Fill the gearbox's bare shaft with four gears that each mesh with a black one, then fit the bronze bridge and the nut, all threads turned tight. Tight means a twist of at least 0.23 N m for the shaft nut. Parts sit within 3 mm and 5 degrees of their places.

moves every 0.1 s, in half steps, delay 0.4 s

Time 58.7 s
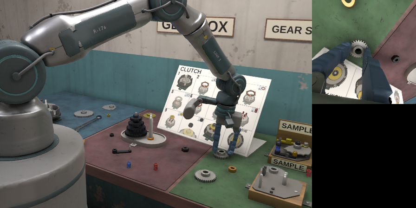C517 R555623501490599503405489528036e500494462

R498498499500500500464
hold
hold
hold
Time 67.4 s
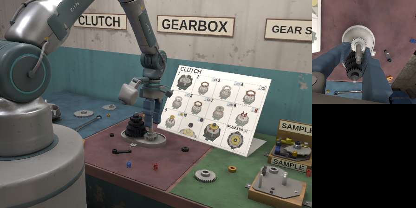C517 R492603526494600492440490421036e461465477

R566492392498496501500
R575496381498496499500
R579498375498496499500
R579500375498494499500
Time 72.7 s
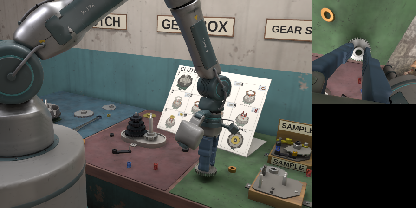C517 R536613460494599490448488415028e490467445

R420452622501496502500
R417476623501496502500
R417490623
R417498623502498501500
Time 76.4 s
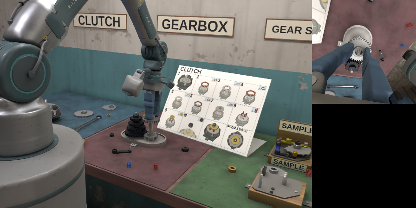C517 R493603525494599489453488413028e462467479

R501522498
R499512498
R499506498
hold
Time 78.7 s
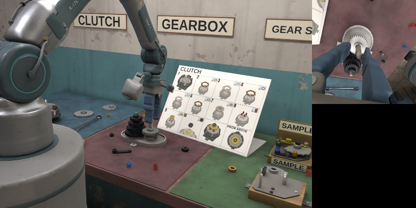C517 R493599525494599490453488413036e460464476

R597490400
R599494400498502499500
R601496401498504499500
R604498404
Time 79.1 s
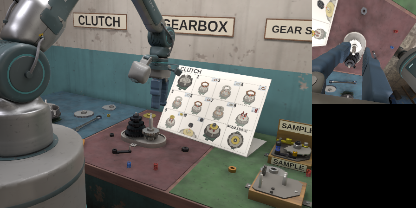C517 R504586515494599490452489413036e464457465

R607500407
R610500412499502498500
R615498417
R619498425499502498500
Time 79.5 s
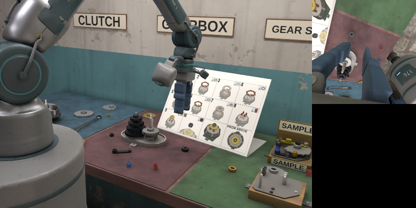C517 R524585495493599490451488414036e474458455

R624498435
R627500444499502498500
R632498458
R631500468499502498500
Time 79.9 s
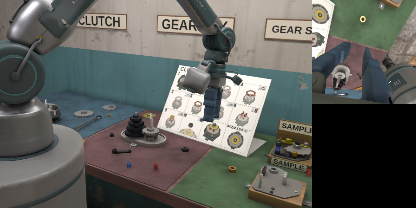C517 R548585477493599490450488414036e486464447

R615504480499502498500
R593512490
R557530498
R527548502
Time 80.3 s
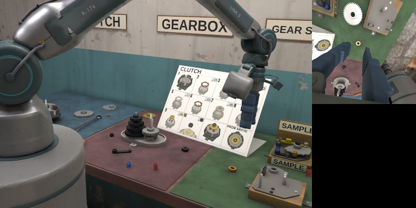C517 R574585467493599490449488415036e501480443

R505566504501500498500
R499574502
R498582501
R498580501
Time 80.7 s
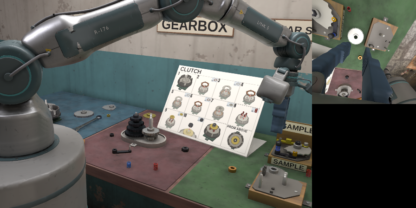C517 R591590465493599490448487415036e510497443

R496568501
R496552501
R496530501
R496516501
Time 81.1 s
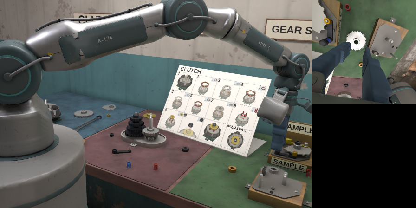C517 R592606465493599490448488416036e512507444

hold
hold
R498496499
hold
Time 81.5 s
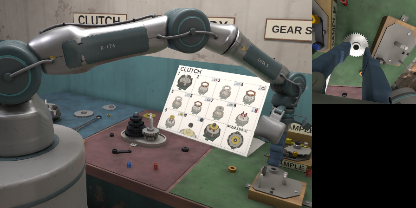C517 R592616465493599490448488416036e514512444

hold
hold
hold
R494496500
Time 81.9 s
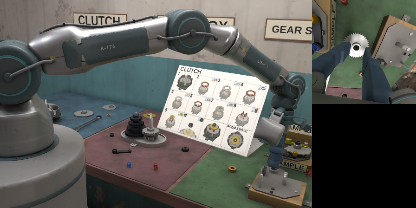C517 R592616465493599490448488415036e514512444

R493496502
hold
R496496501
hold
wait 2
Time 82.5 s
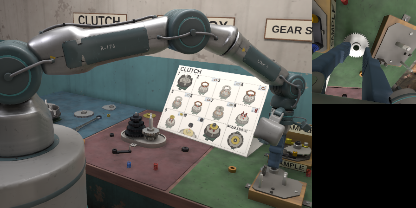C517 R591616465493599490448488415036e513511444

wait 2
R499498504
R500502506
R500512506
R498520501
R498526501
R498522499
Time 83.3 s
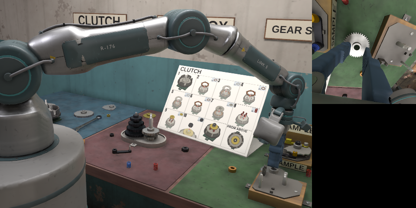C517 R592616466493599490448488415036e514512445

R496516499
R496506499
hold
R496498501501500498464
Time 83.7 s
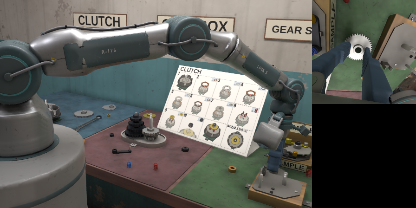C517 R592622466493599490448488416036e514517445

hold
hold
hold
hold
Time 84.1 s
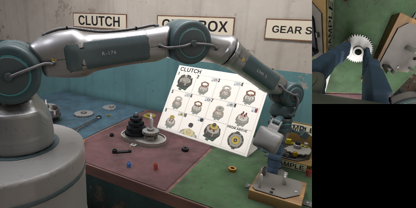C517 R592623466493599490448488416036e514517445

hold
R498490499
R498478499
R496452499
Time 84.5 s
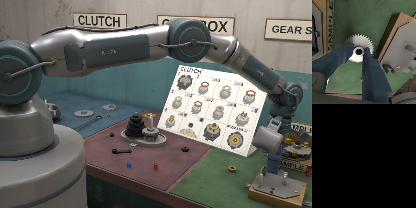C517 R592623466494599490448488415027e514517445

R496428499500502500500
R496406499
R496400499
R498396499
R496400501
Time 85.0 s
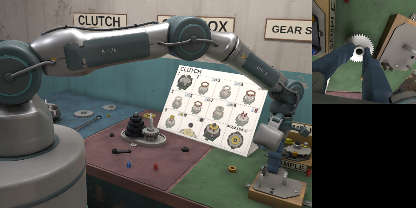C517 R592618466494599490448488415026e513511445

R494404500
R486412498
R461436492
R431460488
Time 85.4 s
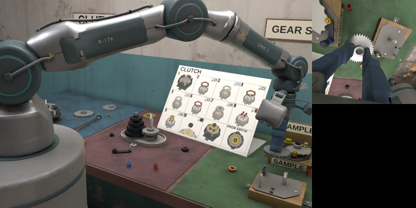C517 R592598466494599490447488416026e510500444

R395480489
R370488495
R357494509499502502500
R357494526
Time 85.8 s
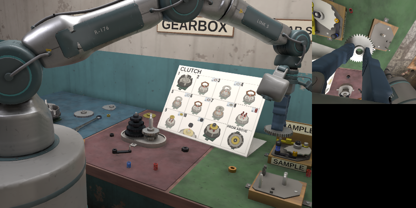C517 R587584465494599490447488416026e504485442

R363496547499502502500
R368496563
R376496578499502502500
R383496590
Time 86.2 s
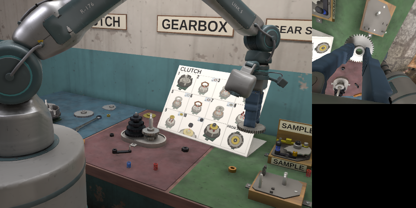C517 R562582465494599490446489416026e488464442

R391496599501502502500
R397496607
R402496611
R404496613502502501500
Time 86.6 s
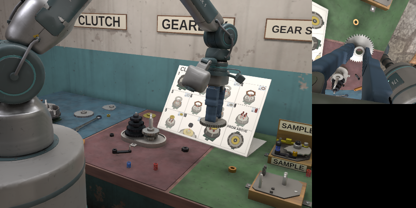C517 R536582478494599489446488417026e475456449

R404500613
R407506610
R414522598501502502500
R426532580
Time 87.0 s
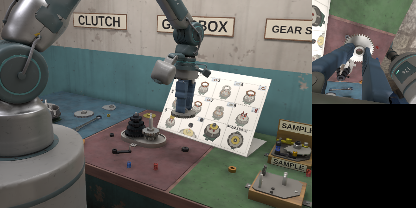C517 R515582500494599489445488417026e465455459

R451530552
R473518527
R491506510
hold
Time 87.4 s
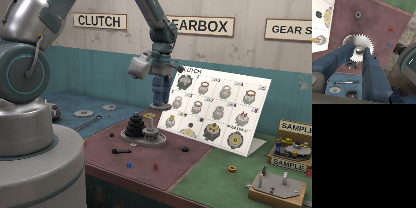C517 R497586520493599489444487418026e459458470

hold
hold
hold
hold
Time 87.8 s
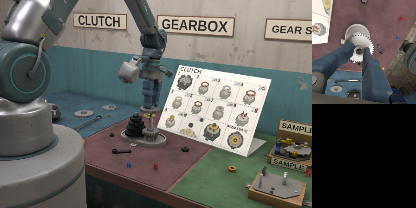C517 R491590526493599490444488418026e458460473

R501496496
R503496497
R503496497
hold
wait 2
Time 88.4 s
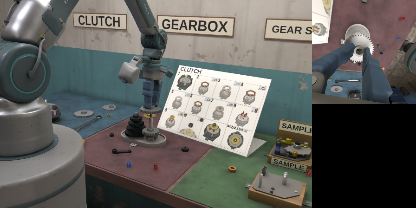C517 R492590526493599490444488418026e458460473

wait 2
R501496498501496498500
R501498498501492498500
R501506498500490500500
R502514499500492500500
R502524499
R501530498
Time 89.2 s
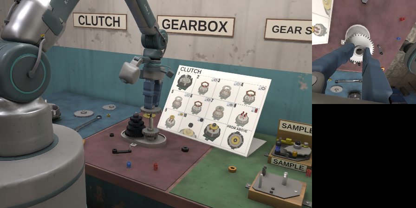C517 R492590526494599490445488417026e458460474

R499534498
R499536498
R499536498
R499536498
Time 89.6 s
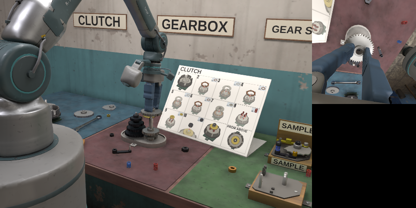C517 R493594526494599489449488415026e460463476

R501528498
R501522498
R501512498
R499504496
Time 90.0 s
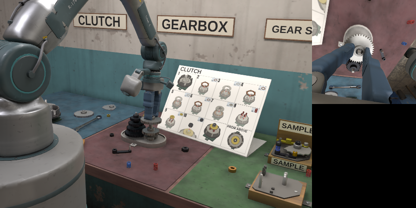C517 R492603526494599489449488415026e462468479

hold
hold
R501498498
hold
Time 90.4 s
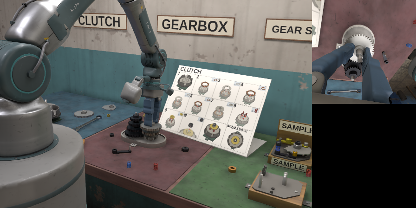C517 R492608526494599489449488415026e463470481

R501500498502500501510
hold
hold
R499498498
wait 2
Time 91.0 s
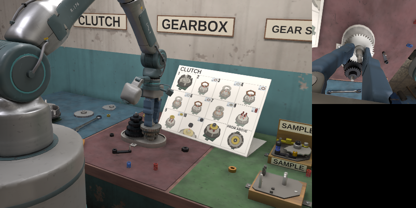C517 R493608526494599490449488415036e463470481

hold
R499490498
R499480498
R501456498
R499436498
R495424503500502500500
R486430511500506500500
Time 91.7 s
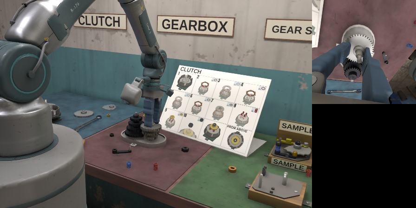C517 R492607526494599490449488415036e463469480

R465452533500518500500
R442474556500532500500
R418490578499544502500
R408496591499550502500
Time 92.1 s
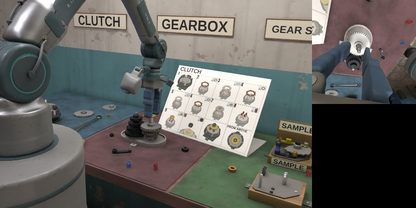C517 R492595526494599490448489415036e458462475

R400500597500554500500
R397498599502554501500
R397498599502554501500
R399498599504554501500
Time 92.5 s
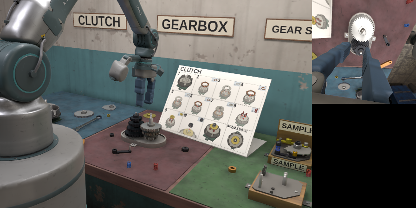C517 R479590539492599492429488430036e451463481

R400498597503554503500
R400496597503556503500
R399498599502556501500
R397502599502554501500
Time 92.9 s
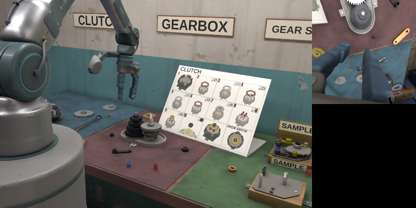C517 R458590560490599494408489462036e441470491

R399512599504554501500
R402524598504554501500
R403546594504554501500
R408564590504550501500
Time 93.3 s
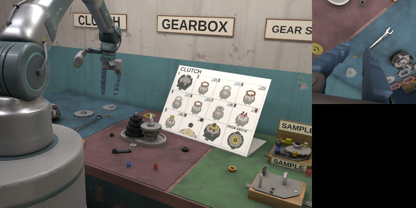C517 R438590580489599499401489501036e431480500

R429578569504538501500
R453580546504526501500
R479570523504514501500
R493554508
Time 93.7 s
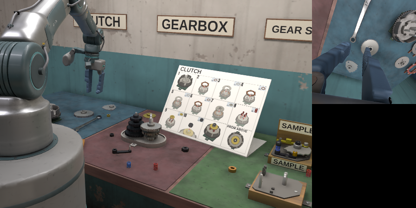C517 R417597600490599503408489538036e421500511

R502534499
R503516497
R501504496
hold
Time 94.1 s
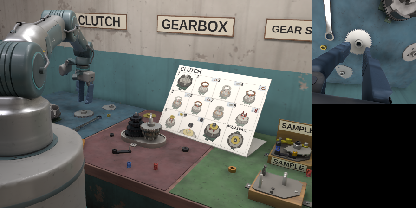C517 R408612609490599505416489553036e417518515

hold
hold
hold
hold
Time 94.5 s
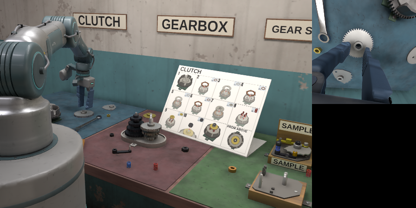C517 R408616609490599506416488553036e417519515

R502496494
hold
hold
hold
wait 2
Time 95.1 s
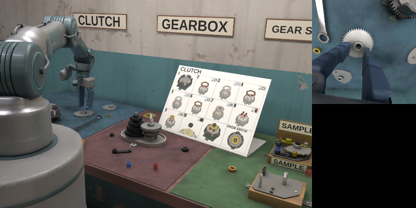C517 R409616609490599506416488552036e417519515

hold
R497498491
R495502488
R495510490
R498518493
R499524496
R501522496
R501516496
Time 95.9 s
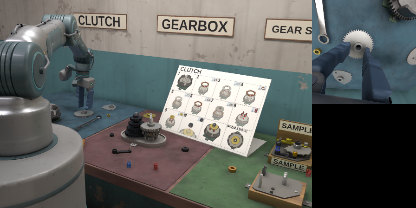C517 R408617608490599506416488552036e417518515

R501506498
hold
R499498496
hold
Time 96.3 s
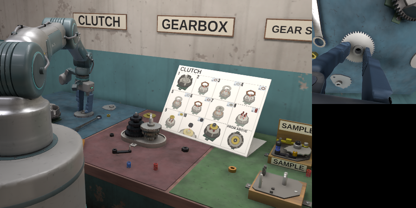C517 R408622608490599506416488552036e417521515

R499498496500500500464
hold
hold
hold
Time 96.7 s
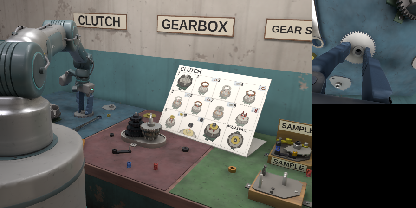C517 R408623608490599506416488552036e417522515

hold
hold
hold
hold
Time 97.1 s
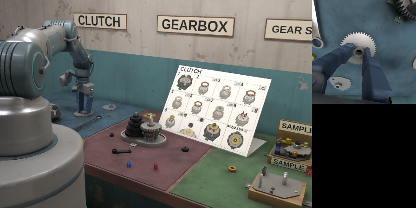C517 R408623608490599506416489553026e417522515

R501488496
R499478496
R501454496
R502428494500498500500
R510404488500494500500
R521400473500488500500
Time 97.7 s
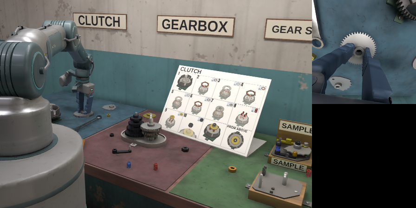C517 R408623608490599506416488552026e417521515

R547400449500476500500
R569406424500464500500
R589420406498454499500
R598440396498448499500
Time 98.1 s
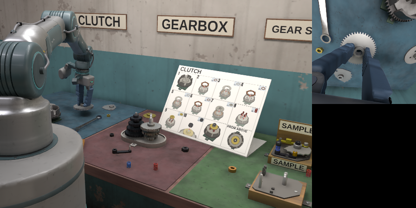C517 R409609607490599506414488550026e418507513

R603466393496446499500
R603484393496446499500
R605494394496446499500
R605496392499446498500
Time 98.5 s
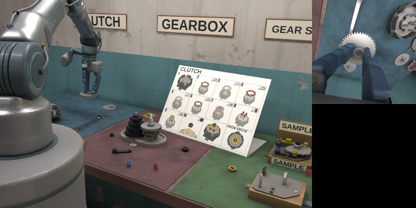C517 R424592592488599504404488525026e427482502

R605496392499446498500
R605496392499444498500
R609496395498444499500
R609498393498446499500
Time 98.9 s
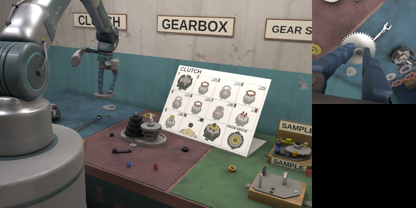C517 R445589571487599499402487487026e438470492

R609496395499446498500
R606496396499446498500
R596496408497452497500
R582498422497460497500
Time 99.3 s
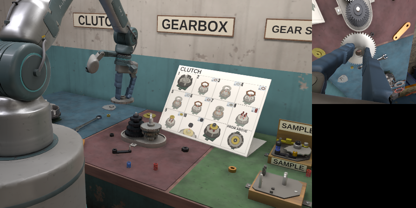C517 R467589550489599495414488451026e448464483

R555496450499472498500
R529496471500484500500
R512496489
hold
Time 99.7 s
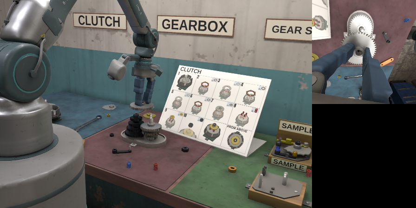C517 R487590530492599491436488424026e457461475

hold
hold
R499496498501500498500
hold
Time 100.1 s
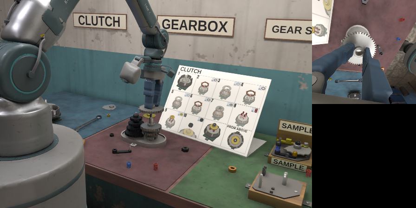C517 R493590525493599490444488418026e459460473

hold
hold
hold
hold
